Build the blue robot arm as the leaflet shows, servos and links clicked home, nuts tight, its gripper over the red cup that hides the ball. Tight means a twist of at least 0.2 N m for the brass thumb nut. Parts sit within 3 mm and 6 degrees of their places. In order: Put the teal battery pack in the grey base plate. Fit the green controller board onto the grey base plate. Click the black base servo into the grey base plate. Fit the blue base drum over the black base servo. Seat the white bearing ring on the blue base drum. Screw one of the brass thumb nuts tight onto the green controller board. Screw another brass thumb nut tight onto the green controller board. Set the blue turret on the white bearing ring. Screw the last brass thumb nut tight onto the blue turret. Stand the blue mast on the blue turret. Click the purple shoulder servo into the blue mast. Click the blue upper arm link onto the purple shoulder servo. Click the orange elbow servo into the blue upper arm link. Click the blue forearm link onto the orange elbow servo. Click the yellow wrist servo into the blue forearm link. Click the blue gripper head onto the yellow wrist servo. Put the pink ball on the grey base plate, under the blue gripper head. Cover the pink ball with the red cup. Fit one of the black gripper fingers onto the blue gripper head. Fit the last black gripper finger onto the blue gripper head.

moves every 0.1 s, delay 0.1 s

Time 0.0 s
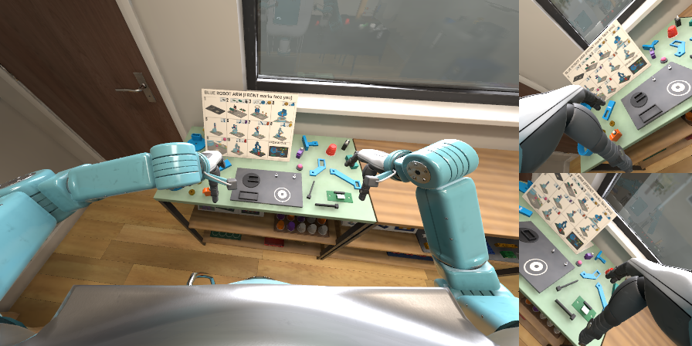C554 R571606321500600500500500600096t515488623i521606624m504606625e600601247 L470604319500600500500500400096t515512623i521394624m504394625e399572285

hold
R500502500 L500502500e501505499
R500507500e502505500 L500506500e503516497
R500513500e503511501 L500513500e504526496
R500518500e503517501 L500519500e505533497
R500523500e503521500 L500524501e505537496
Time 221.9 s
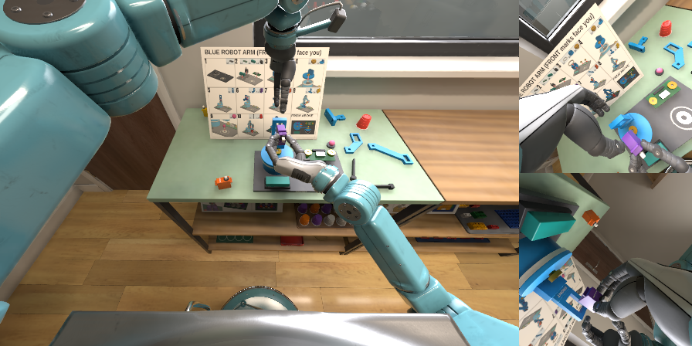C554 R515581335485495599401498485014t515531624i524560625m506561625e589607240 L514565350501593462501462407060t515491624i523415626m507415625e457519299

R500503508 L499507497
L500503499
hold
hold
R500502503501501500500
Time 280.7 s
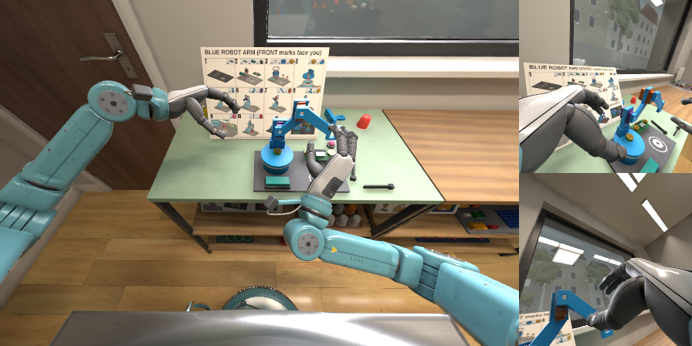C554 R536569321502498600563422497045t515512624i523572625m506573625e589601257 L474570339572567483462517409074t515498624i524409626m506409625e389571272

R500511498t500506500e498506488 L472506494507510511500
R500506500t500506500e499504494 L487504497503505506500
Rt500505500e500502498
hold
hold
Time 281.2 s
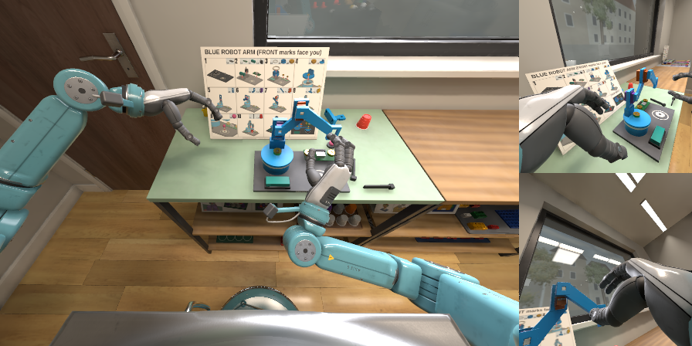C554 R536572320503497600563422496038t515520624i524573625m506573625e589603254 L466571337563576482452519414074t515498624i524409626m506409625e386569271

L500500500 B500501499
B503506491
B510516476
B517527460
B523537447
L499500501 B527543438
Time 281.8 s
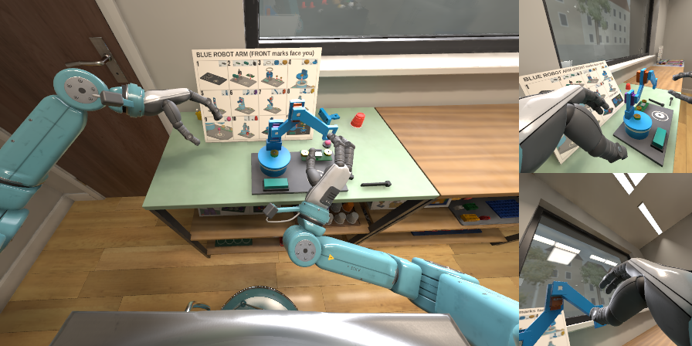C554 R536572320503497600563422496038t515520624i524573625m506573625e587603253 L466571337563576482452518414074t515498624i524409626m506409625e385569275

B529545434
B529543435
B526539441
B521533451
B514524464
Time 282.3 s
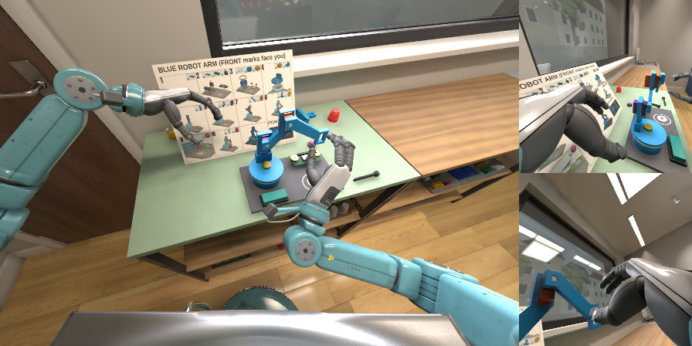C554 R536572320503498600563422497038t515520624i524573625m506573625e588603253 L466571337563576481452518414074t515498624i524409626m506409625e386569273

B507512481
hold
hold
hold
hold
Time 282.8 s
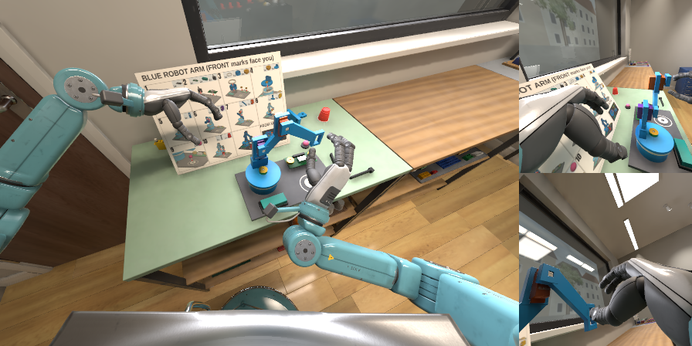C554 R536572320503497600563422496038t515520624i524573625m506573625e589603254 L466571337563576481452518414074t515498624i524409626m506409625e386569271

hold
hold
R504484503497502499500 L497499500t500498500i500502500m500503500
R510469508493503497500 L494498501501501501500t500492500i500508500m500508500
R518466512487505494500 L489498501502501502500t500488500i500511500m500512500
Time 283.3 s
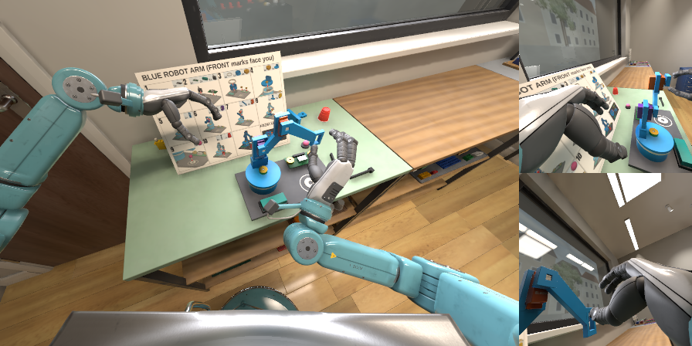C554 R539566322505502600561421499038t515520624i524573625m506573625e589602256 L465571337562576482452519414068t515495625i524412626m506412625e386568271

R525473515481507492500e508490514 L484499501502502503500t500489500i500511500m500510500
R531486516476508490500e512488513 L479501500503502503500t500496500i500502500m500502500
R534500516473507489500e516487508 L475502500503503504500t501485498i499507499m500507498
R535513513472505490500 L473503499503503505500t500498500i500502500m500502500
R535523510471503491500e516495490 L472503499503503505500t500492499i499506499m500506499
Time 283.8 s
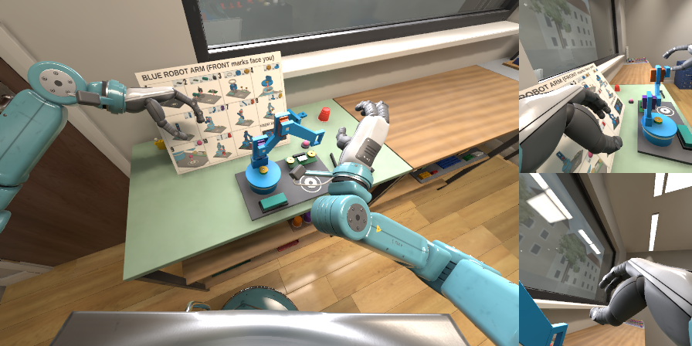C554 R555563330520542589548417528038t515520624i524573625m507573625e596596260 L453572337556581483447520418040t516479624i524424625m506424624e382566267

R533531506470500492500 L471504498502503505500t499505501i500499501m500499501
R529534503469497493500 L470505497502503505500i500498500
R524535500470494495500 L468505497502503505500
R520534498471490497500 L468506497502503505500t500502500
R514533497472486499500 L468506497501503505500
